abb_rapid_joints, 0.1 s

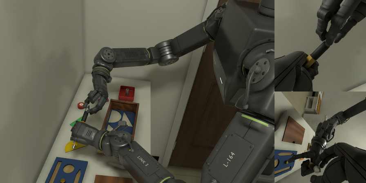R joints 38 23 -47 86 95 -60 -122, 517 34 990, 51 60 -62, -70 70 10, 24, tips 13 21 104, 20 58 105, 5 58 105, -8 34 56, -18 33 50. L joints 18 33 -55 95 -48 -27 115, 546 73 914, 53 -49 -69, -82 -10 -57, 18, tips -12 -5 100, 17 -36 54, 5 -35 54, -9 -33 46, -18 -32 48. Torso joints 839. Base. Camera 338 636 1516, 3 -82 -57, -99 -12 12
T_ROB_R: MoveAbsJ [37.8,22.6,-46.6,85.5,95.2,-60.0,-122.4], vmax, fine, tool0;
T_ROB_R: g_MoveTo 24.2;
T_ROB_R: Set_thumb [12.9,21.1,104.3];
T_ROB_R: Set_index [20.0,57.8,105.1];
T_ROB_R: Set_middle [5.3,57.9,105.1];
T_ROB_R: Set_ring [-8.1,33.8,55.6];
T_ROB_R: Set_little [-18.0,32.8,50.3];
T_ROB_L: MoveAbsJ [18.2,33.4,-54.6,95.5,-48.1,-27.4,115.4], vmax, fine, tool0;
T_ROB_L: g_MoveTo 17.8;
T_ROB_L: Set_thumb [-11.7,-5.3,99.9];
T_ROB_L: Set_index [16.8,-36.3,53.8];
T_ROB_L: Set_middle [5.2,-35.1,53.9];
T_ROB_L: Set_ring [-8.6,-32.6,45.8];
T_ROB_L: Set_little [-18.3,-32.1,47.7];
Set_torso [839.0];
Set_base [0.0,0.0,0.0];

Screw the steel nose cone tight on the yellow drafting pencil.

T_ROB_R: MoveAbsJ [37.3,23.4,-47.3,87.0,92.3,-62.1,-151.9], vmax, fine, tool0;
T_ROB_R: g_MoveTo 24.0;
T_ROB_R: Set_thumb [13.1,21.3,104.3];
T_ROB_R: Set_index [20.0,57.2,105.0];
T_ROB_R: Set_middle [5.3,58.0,105.0];
T_ROB_R: Set_ring [-8.1,33.8,55.7];
T_ROB_R: Set_little [-17.9,32.8,50.3];
T_ROB_L: MoveAbsJ [18.3,33.4,-54.6,95.5,-48.1,-27.4,115.3], vmax, fine, tool0;
T_ROB_L: g_MoveTo 18.8;
T_ROB_L: Set_thumb [-11.6,-5.5,99.9];
T_ROB_L: Set_index [16.1,-37.9,52.8];
T_ROB_L: Set_middle [5.4,-35.5,52.5];
T_ROB_L: Set_ring [-8.9,-33.8,46.2];
T_ROB_L: Set_little [-18.2,-34.9,45.5];
Set_base [0.1,0.1,0.0];
